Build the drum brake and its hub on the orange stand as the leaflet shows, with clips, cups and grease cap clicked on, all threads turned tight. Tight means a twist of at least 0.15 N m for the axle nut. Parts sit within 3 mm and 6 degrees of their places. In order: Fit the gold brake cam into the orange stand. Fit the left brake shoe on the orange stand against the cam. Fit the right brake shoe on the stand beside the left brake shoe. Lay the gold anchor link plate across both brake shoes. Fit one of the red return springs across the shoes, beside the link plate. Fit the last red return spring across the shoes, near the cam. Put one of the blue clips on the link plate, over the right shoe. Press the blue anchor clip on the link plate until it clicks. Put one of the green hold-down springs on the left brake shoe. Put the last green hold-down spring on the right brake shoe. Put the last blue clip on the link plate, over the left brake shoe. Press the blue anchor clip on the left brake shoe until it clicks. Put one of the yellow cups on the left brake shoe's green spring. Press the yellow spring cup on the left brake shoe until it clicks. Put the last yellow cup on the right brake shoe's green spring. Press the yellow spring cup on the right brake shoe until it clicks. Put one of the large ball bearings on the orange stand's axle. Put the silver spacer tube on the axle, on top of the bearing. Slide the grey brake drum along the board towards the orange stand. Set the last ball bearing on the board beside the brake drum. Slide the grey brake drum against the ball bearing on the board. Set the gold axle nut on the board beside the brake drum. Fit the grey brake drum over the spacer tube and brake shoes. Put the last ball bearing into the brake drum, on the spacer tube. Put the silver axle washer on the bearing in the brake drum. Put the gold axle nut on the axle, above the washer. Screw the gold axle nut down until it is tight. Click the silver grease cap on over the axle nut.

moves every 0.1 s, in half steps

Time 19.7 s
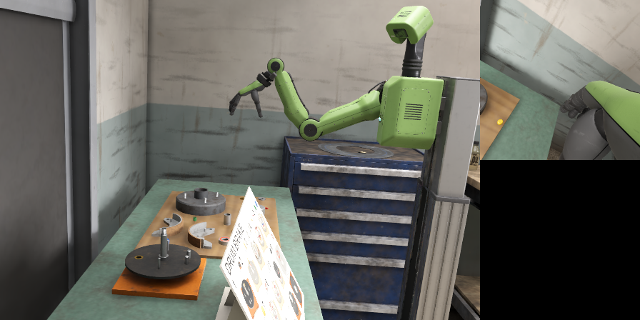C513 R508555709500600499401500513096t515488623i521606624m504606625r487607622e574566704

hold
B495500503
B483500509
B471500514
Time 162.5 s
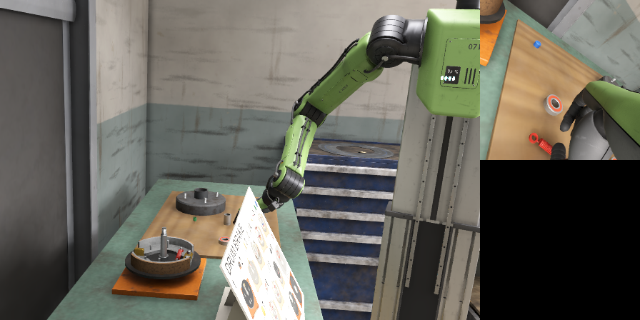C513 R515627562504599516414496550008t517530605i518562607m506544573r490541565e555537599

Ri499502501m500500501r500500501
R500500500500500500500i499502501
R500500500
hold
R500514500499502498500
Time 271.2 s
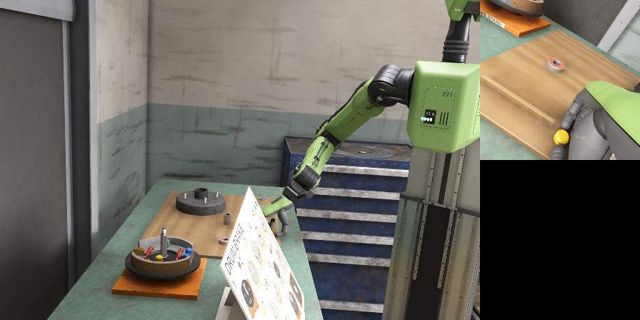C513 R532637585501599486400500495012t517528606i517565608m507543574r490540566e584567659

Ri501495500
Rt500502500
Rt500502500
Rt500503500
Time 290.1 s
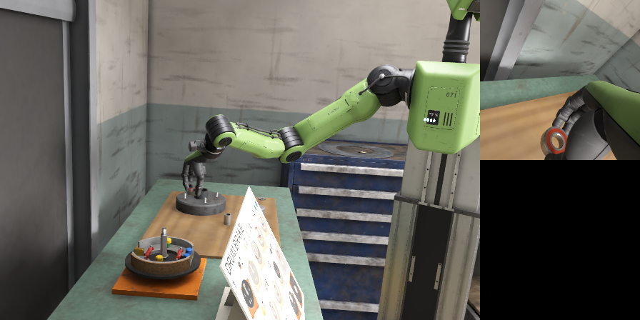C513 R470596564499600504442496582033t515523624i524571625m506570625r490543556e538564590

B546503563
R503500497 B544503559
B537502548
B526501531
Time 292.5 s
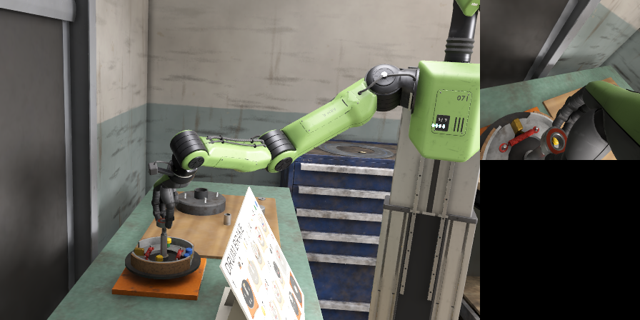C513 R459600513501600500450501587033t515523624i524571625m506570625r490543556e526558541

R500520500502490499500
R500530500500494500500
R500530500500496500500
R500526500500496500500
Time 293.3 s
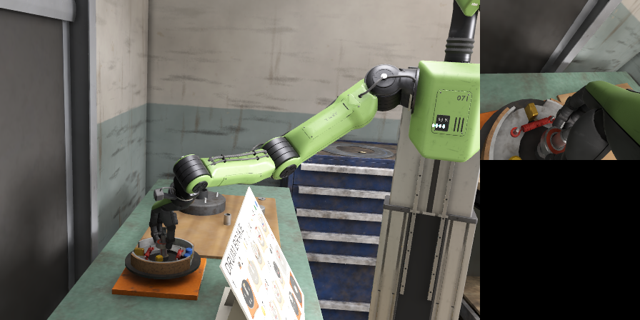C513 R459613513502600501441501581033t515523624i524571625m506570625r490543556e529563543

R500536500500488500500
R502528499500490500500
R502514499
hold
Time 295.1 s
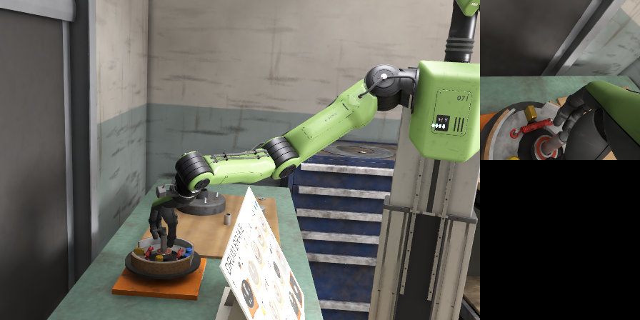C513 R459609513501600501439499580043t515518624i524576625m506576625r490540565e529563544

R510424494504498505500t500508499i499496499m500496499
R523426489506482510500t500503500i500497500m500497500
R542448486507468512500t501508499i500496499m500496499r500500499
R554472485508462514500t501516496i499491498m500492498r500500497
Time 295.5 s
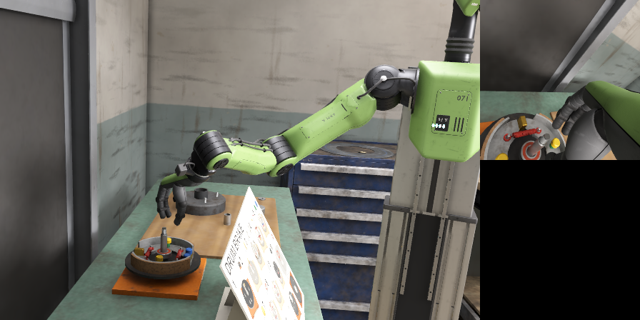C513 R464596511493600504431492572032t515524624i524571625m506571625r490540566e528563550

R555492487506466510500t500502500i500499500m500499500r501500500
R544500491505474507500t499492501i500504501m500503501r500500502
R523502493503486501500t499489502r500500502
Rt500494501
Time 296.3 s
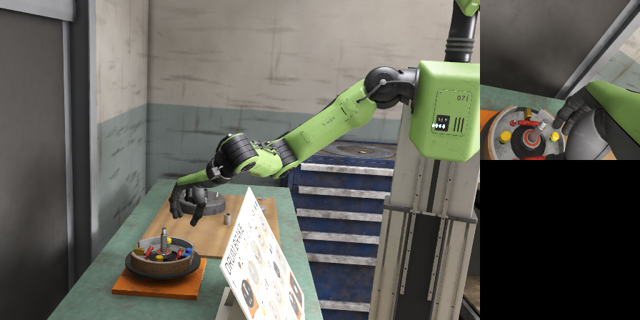C513 R473595509487599506419486556034t515522624i523571625m506571625r490540566e530567558

B500500482
B500500469
R499500503 B500500457
B500500447
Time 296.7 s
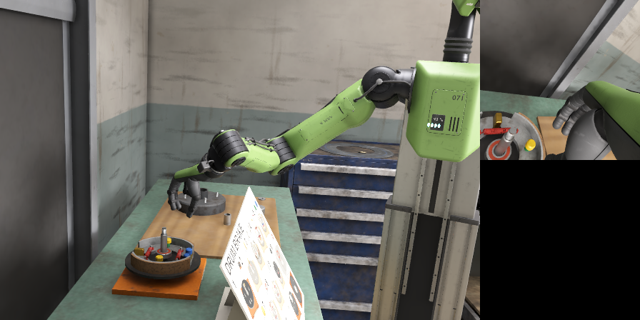C513 R468595527487599508425486564034t515522624i523571625m506571625r490540566e531567568

R501500502 B500500438
B500500431
B500500427
B500500425
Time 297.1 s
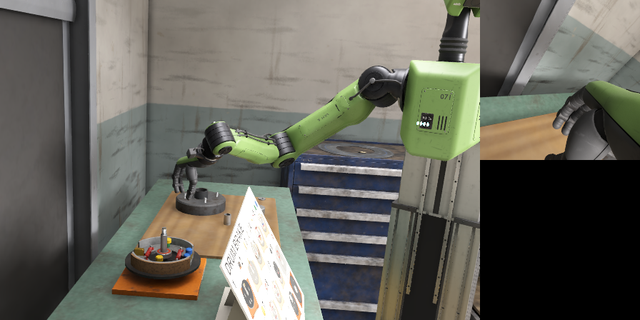C513 R465595565489599510440486579034t515522624i523571625m506571625r490540566e535567590

R501498502 B500500425
B500500426
B500500431
B500500438
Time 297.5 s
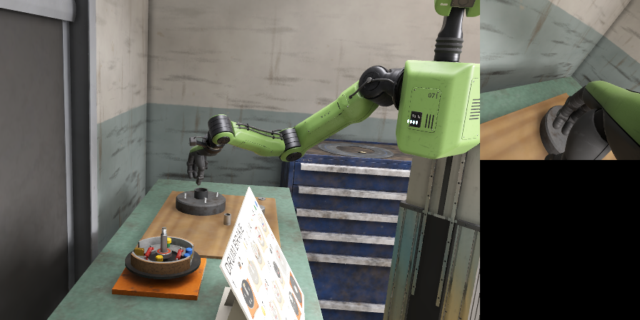C513 R471595603492599512459486590034t515522624i523571625m506571625r490540566e544567614

B499500447
R501500497 B499500456
B500500468
B500500480
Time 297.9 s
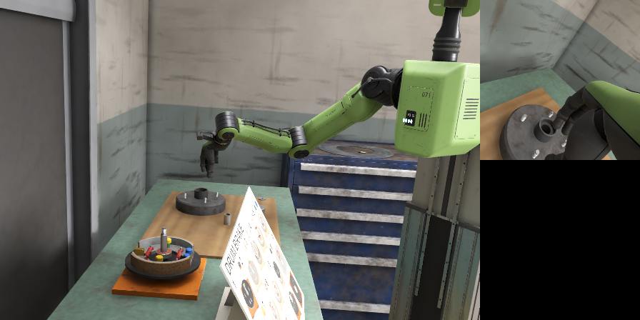C513 R477595622493599513469486594034t515522624i523571625m506571625r490540566e553567627

R499500496
hold
hold
hold
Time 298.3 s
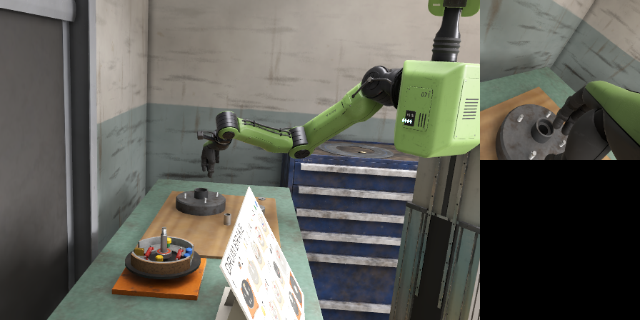C513 R478595624493599513470486594034t515522624i523571625m506571625r490540566e553567628

hold
R525506475503484501500
R549514450504470500500
R568532443499474498500
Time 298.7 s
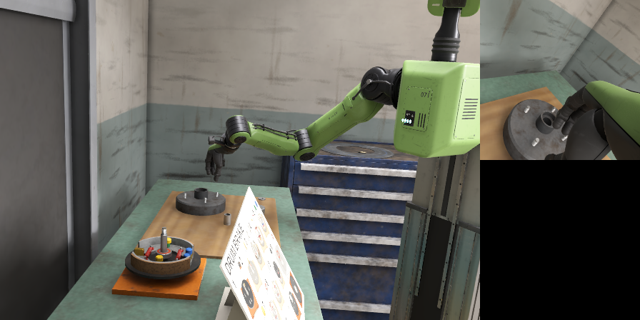C513 R483597619491599514460484590034t515522624i523571625m506571625r490540566e558569630

R571550446494484496500
R558574456486502493500
R541590469483520490500
R524582480485528489500
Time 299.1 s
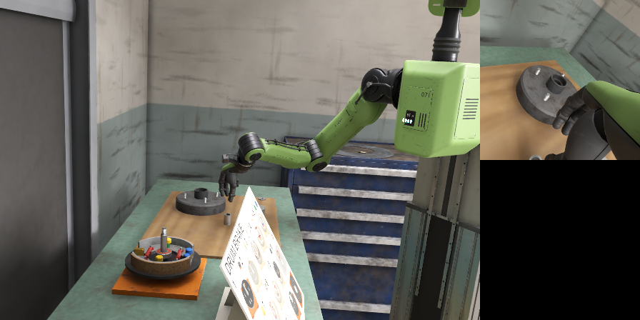C513 R496612610496600505460493591034t515522624i523571625m506571625r490540566e567577628

R512560487488524492500
R505530491494514496500
R503508497
hold
R500500500
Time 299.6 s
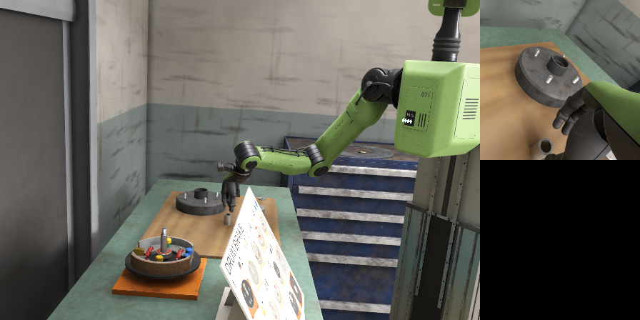C513 R498620608500600500471499596034t515522624i523571625m506571625r490540566e568581623

R500502500
R497514499500492500500
R496524500498482501500
R497528499500476500500
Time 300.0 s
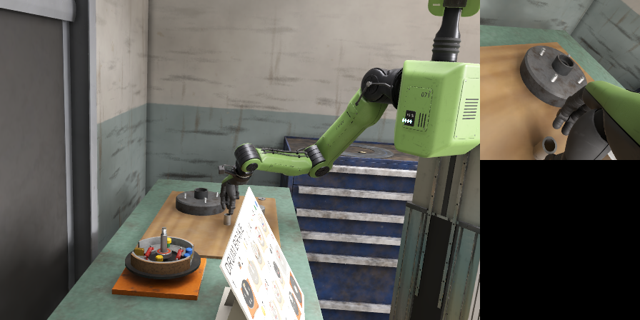C513 R497623608500600500465500594034t515522624i523571625m506571625r490540566e569581624

R497528499500474500500
R499524498500478500500
R499520498500482500500
R499516498500486500500
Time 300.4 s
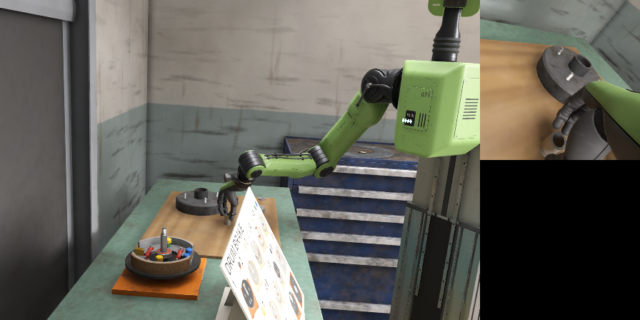C513 R497628607500600500449500586034t515522624i523571625m506571625r490540566e573582626

R500514500500490500500
R500508500500494500500
hold
hold
Rt500505500i500497500m500497500
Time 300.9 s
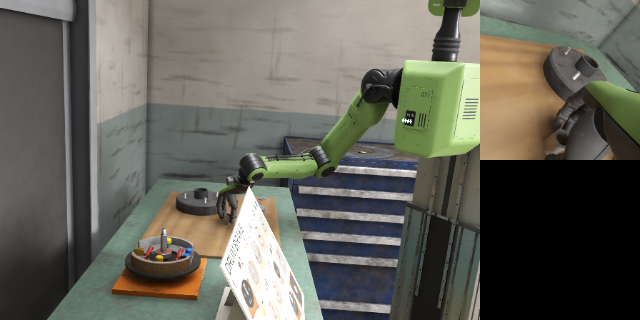C513 R497630607500600500445500583034t515522624i523571625m506571625r490540566e574582627

Rt500512500i500489500m500489500
Ri500489500m500489500
Rt500504499i500499499m500498499
Rt501515495i499496498m499495497r500500498
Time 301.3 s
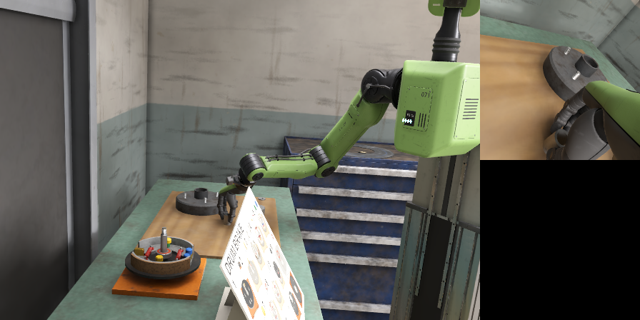C513 R497630607500600500445500584019t515530625i524563625m506563625r490540566e574582627

Rt503528488i498489495m499489494r500500497
Rt504533485i498483495m499484493r500500497
Ri498483494m500483492r500500497
Rt503530486i497482494m500482492r500500497
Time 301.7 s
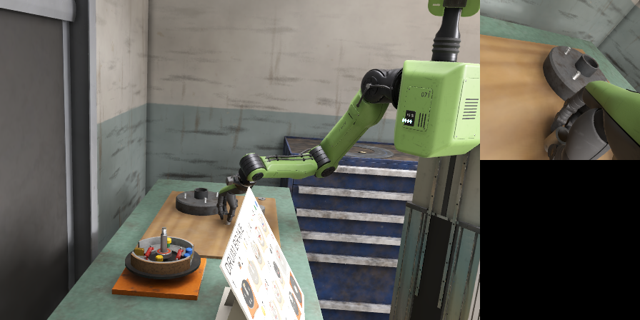C513 R497630608500600500445500584014t516534623i524564625m506564624r490540562e574582627

Rr500500497
Rm499483493r500500497
R502496499t503529487i498484494m499485493r500501497
R499480498501502502500
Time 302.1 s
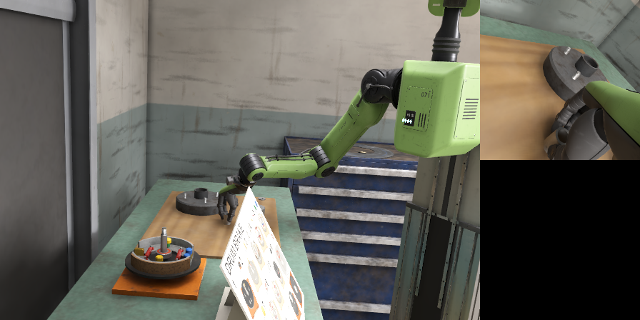C513 R497630607500600500445500584015t516534623i523563625m506563625r490541558e574582627

R497458499503502503500t502527488i498485494m500486493r500501498
R490428495509492505500t502526489i498486495m500486494r500501498
R481404490512478508500
R471396475511468506500r500502499
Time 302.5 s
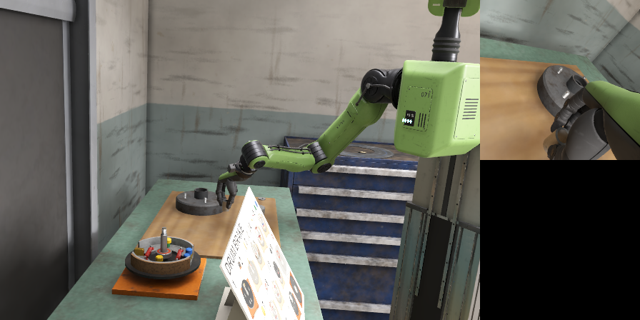C513 R494615607496600505440493579015t516533623i524563625m506563625r490542556e570578630

R461404455510460503500
R444432434505456496500t501525490m499487494
R430462416500454489500
R430488403497456486500
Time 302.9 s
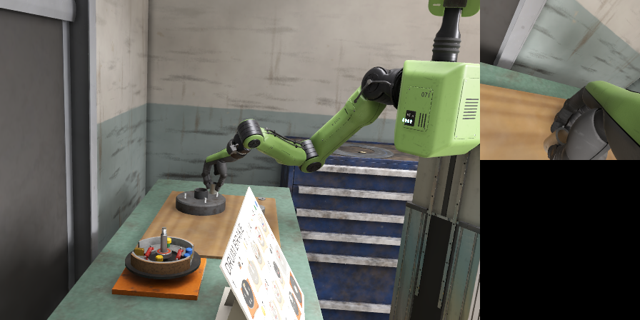C513 R483600594496600508418493556015t515533623i524563625m505563625r490544556e560578620

R434500397493458488500
R442504392492460490500
R450504389493460492500
R455502387493462494500
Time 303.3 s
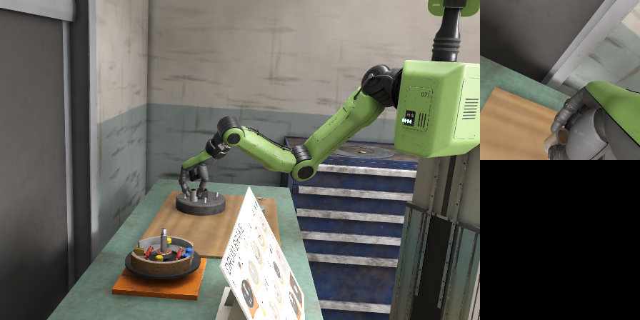C513 R471600574503600503405502532015t515533623i524563625m505563625r490544556e551578598

R461498384494462496500
R468492380495460498500
R474486379496460500500
R478482380495462504500
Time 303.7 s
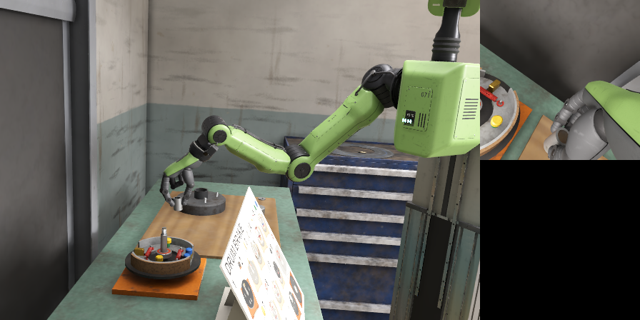C513 R462598545506600501400506499015t515533623i524563625m505563625r490544556e545573578

R483480380496462506500
R489478380498462505500
R493480384498464505500
R499500415498472507500
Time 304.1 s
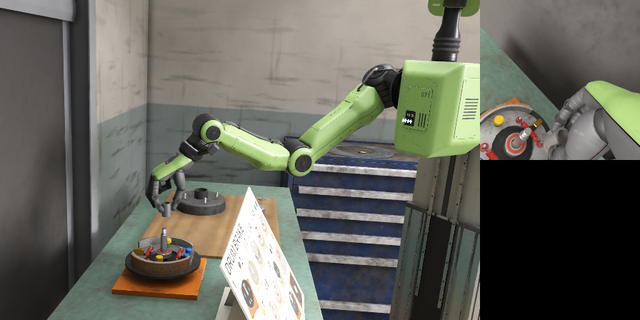C513 R459594520502600500404502471015t515533623i524563625m505563625r490544556e542565562

R502520450500484504500
R503520480499494503500
R502506493498498501500
hold
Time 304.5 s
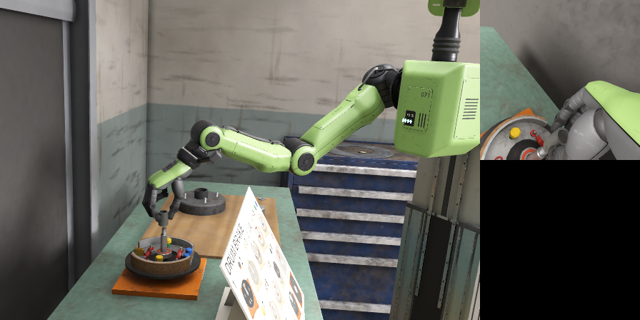C513 R459597513500600500407500463015t515533623i524563625m505563625r490544556e543565559

hold
R503502501497502503500
R505508502494502507500
R505522502
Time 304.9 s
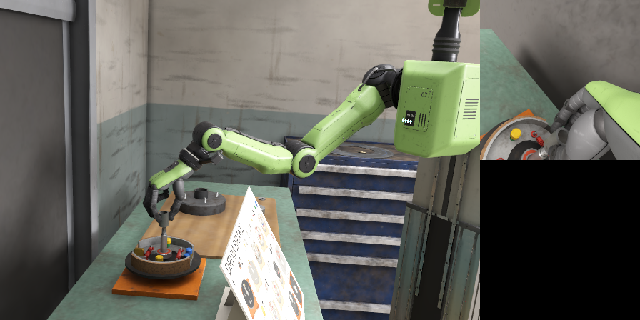C513 R460597513498600498407497464015t515533623i524563625m505563625r490544556e545567559

R503532501
R500534500
R500532500
R500538500
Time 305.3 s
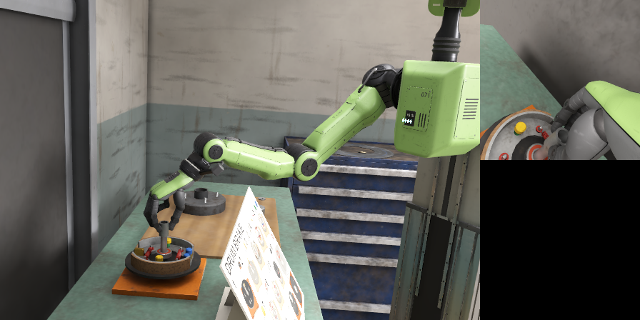C513 R460604513497600498407497464015t515533623i524563625m505563625r490544556e546569560

R500544500
R502544499
R502534499
R500518500
